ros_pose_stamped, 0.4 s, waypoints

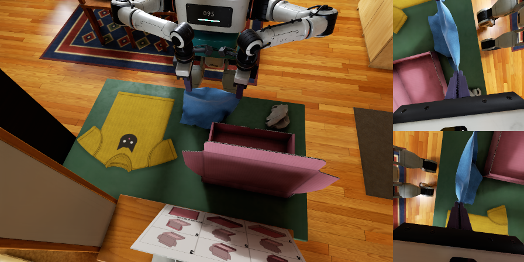R 466 -22 161, 0 0 -100, 100 6 0, 3. L 465 188 160, 0 -1 -100, -100 8 0, 3. Base. Camera 1058 180 903, -46 -15 -87, -22 97 -5
right_pose: {position: {x: 0.4656, y: -0.0223, z: 0.1608}, orientation: {x: -0.685, y: -0.728, z: 0.000, w: 0.003}}
right_gripper: {position: 0.0026}
left_pose: {position: {x: 0.4650, y: 0.1884, z: 0.1605}, orientation: {x: 0.679, y: -0.734, z: 0.002, w: 0.005}}
left_gripper: {position: 0.0027}
base: {forward: 0.0000, left: 0.0000, turn_left: 0.000}

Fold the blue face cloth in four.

right_pose: {position: {x: 0.4894, y: -0.0057, z: 0.2142}, orientation: {x: -0.704, y: -0.711, z: 0.001, w: 0.004}}
right_gripper: {position: 0.0045}
left_pose: {position: {x: 0.4888, y: 0.2070, z: 0.2147}, orientation: {x: 0.703, y: -0.711, z: 0.002, w: 0.003}}
left_gripper: {position: 0.0044}
